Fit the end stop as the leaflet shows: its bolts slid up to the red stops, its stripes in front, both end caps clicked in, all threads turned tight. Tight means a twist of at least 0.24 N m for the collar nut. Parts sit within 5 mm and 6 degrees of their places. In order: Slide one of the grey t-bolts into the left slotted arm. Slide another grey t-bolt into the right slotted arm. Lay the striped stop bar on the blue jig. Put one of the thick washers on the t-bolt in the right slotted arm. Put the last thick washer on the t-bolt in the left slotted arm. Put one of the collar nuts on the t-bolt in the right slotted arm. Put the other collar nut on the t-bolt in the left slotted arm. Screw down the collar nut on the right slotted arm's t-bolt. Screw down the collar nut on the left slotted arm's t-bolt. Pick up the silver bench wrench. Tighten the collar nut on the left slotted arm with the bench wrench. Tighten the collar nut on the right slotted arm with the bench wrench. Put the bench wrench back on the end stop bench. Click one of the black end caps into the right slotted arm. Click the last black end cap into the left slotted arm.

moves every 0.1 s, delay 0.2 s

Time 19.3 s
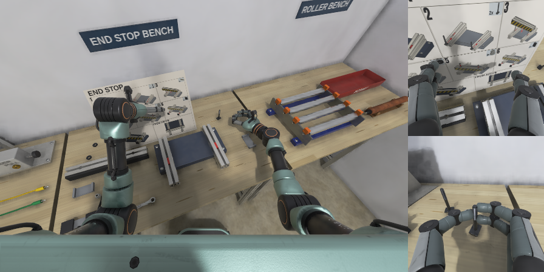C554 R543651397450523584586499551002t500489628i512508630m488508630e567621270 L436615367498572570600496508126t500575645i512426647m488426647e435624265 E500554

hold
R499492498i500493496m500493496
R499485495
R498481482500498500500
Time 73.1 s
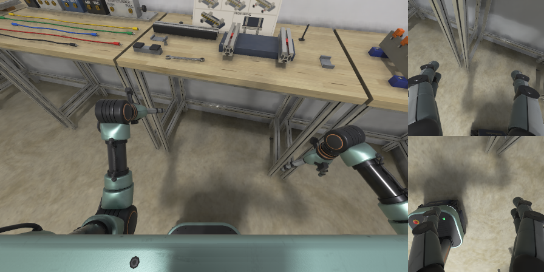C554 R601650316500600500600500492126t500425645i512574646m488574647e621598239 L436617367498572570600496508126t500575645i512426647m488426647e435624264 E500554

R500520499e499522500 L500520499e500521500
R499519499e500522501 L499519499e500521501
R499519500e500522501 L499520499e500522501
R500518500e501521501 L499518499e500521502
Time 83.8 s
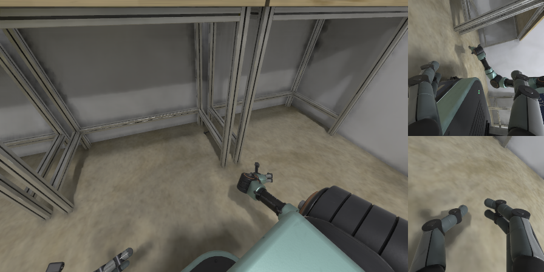C540 R583680380563554555577458452030t500476646i512523646m488523647e584622283 L448620275570524567540409491126t500575645i512426647m488426647e432623163 E466540

R500500500
hold
hold
hold
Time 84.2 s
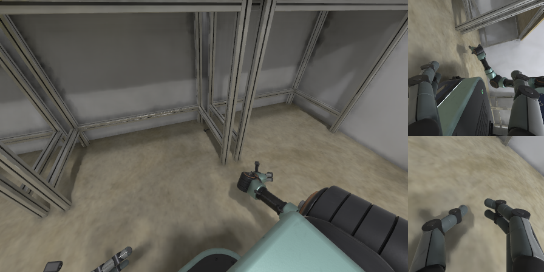C540 R583678380563554555578458453030t500476646i512523646m488523647e585621283 L448618275570524567540409491126t500575645i512426647m488426647e430623163 E466540

B502502502
B509509510
B520520522
R500498500500500499500 B531531534
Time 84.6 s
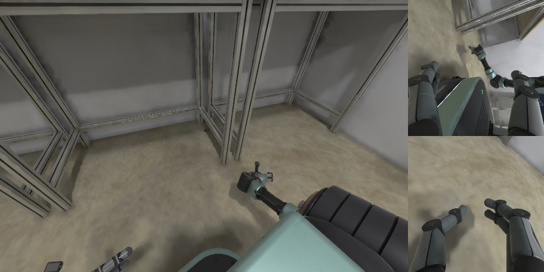C540 R582678380563555555578459453030t500476646i512523646m488523647e586621282 L448618275570524567540409491126t500575645i512426647m488426647e431623163 E466540

B537538541
B539541544
B535537539
B529529532
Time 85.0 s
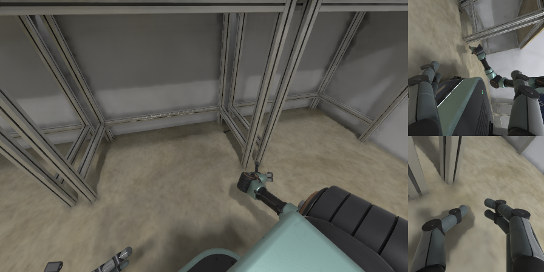C540 R583678380563554555577458453030t500476646i512523646m488523647e588621281 L448618275570524567540409491126t500575645i512426647m488426647e432623163 E466540

B518517520
B508506508
B507498501
B515492499
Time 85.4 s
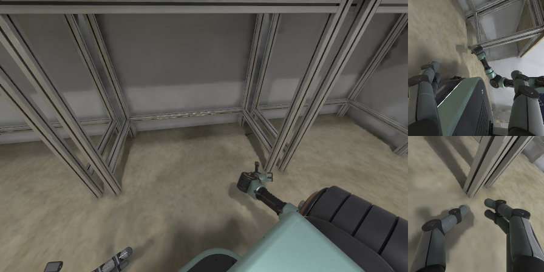C540 R583678380564554555577458452030t500476646i512523646m488523647e585621283 L448618275571524567540409490126t500575645i512426647m488426647e431623163 E466540

L500500500 B527488499
B537484499
B545481499
B552478499
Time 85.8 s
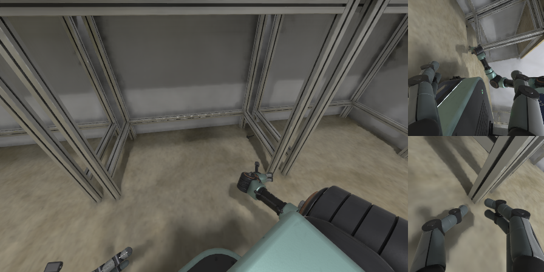C540 R583678380563554555577458453030t500476646i512523646m488523647e585621281 L448618275570524567540409490126t500575645i512426647m488426647e431623160 E466540

B558476498
B562474498
B565472498
B565472499
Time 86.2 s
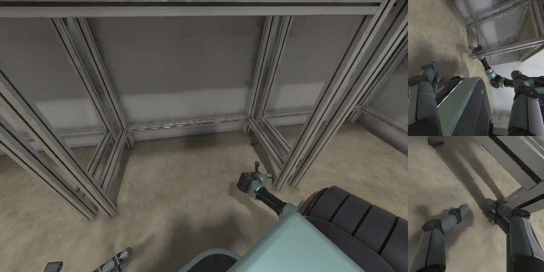C540 R583678380563554555577458453030t500476646i512523646m488523647e585621279 L448618275570524567540409491126t500575645i512426647m488426647e431623159 E466540

B565473499
B563474498
B559475498
B554477499
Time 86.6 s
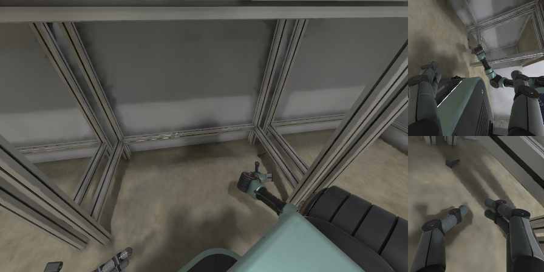C540 R583678380563554555577458453030t500476646i512523646m488523647e585621280 L448618275570524567540409491126t500575645i512426647m488426647e431623159 E466540

B547480499
B539483499
B529487499
B519492500
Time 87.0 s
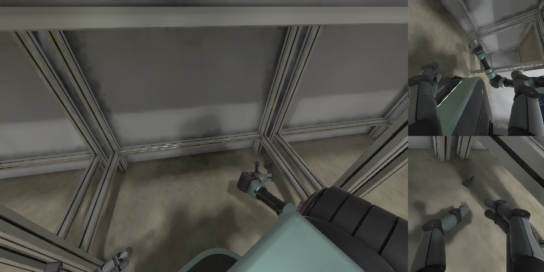C540 R583678379563554555577458453030t500476646i512523646m488523647e584621283 L448618275570524567540409491126t500575645i512426647m488426647e430623162 E466540

B510496500
hold
hold
hold
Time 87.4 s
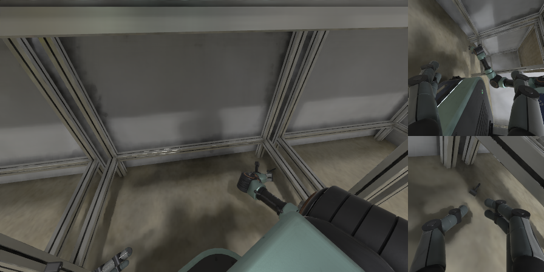C540 R583678380563554555577458453030t500476646i512523646m488523647e584621283 L448618275570524567540409490126t500575645i512426647m488426647e430623163 E466540

hold
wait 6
R501499500t500501500m500499500
R504500504t500505500i500495500m500495500
R509501508501500501500
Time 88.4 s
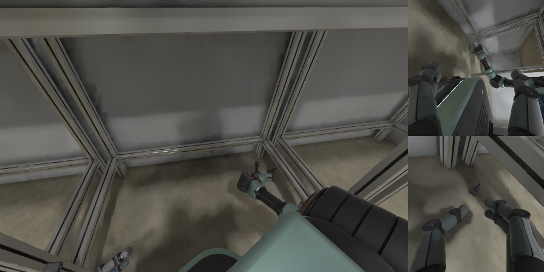C540 R583678380563554555577458453030t500476646i512523646m488523647e584621283 L448618275570524567540409491126t500575645i512426647m488426647e430623163 E466540

R513502513501501501500t500501500i500499500m500499500
R516503516502501502500t500504499i500497499m500497499
R518503518502501502500t500501500i500499500m500499500
R519504517502501502500t500501500
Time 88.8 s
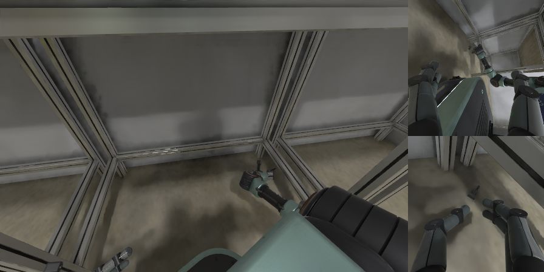C540 R588679385563554555577460451023t500480645i512520646m488520646e585620287 L448618275570524567540409491126t500575645i512426647m488426647e430623163 E466540

R518504517
R516504515502501501500
R514505514
R513506512
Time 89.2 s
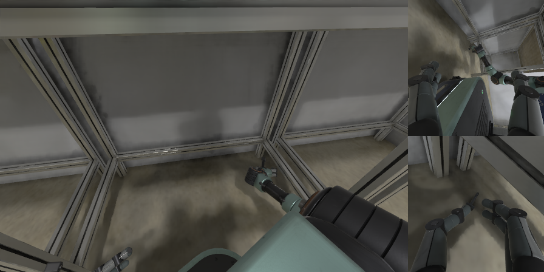C540 R596682392563554556577463449020t500481645i512518646m488518647e585618292 L448618275570524567540409491126t500575645i512426647m488426647e430623163 E466540

R511506510
R510507509
R508506508
R507505506
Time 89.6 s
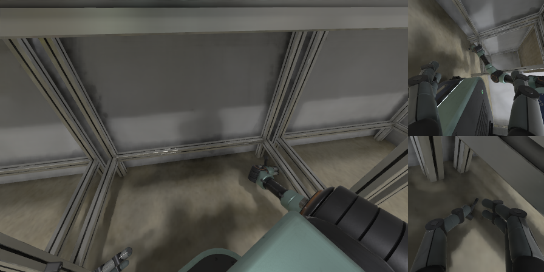C540 R600685397563554556577463449020t500481645i512518646m488518647e583618295 L448618275570524567540409491126t500575645i512426647m488426647e430623163 E466540

R504502503
hold
R500499500
hold
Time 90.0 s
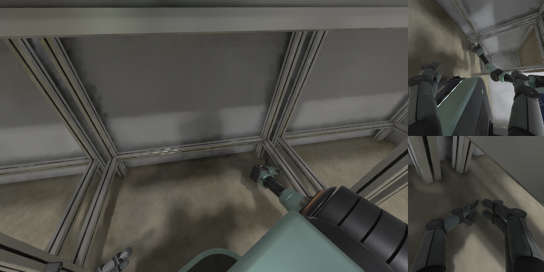C540 R602686398563554556577463449020t500481645i512518646m488518647e582618297 L448618275570524567540409491126t500575645i512426647m488426647e430623163 E466540

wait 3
R501502502500499499500t500501500i500499500m500499500
R502505504501499498500t500506498i500496499m500495499
R502506504501499497500t500502500i500499500m500498500
R501506504501499496500t500507498i500495499m500495499
Rt500500501i500499500m500499500
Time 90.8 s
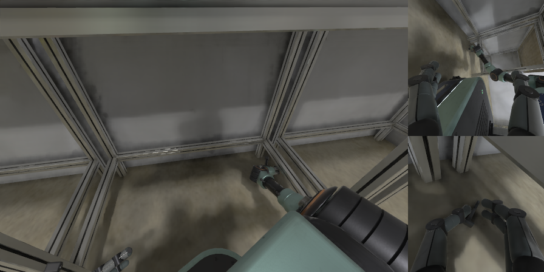C540 R603689399564552557577461450014t500485645i512516646m488516646e579619298 L448618275570524567540409491126t500575645i512426647m488426647e430623163 E466540

Rt500505499i500495499m500495499
Rt500497502i500501501m500501501
Rt500497501
R500499500
R500500500
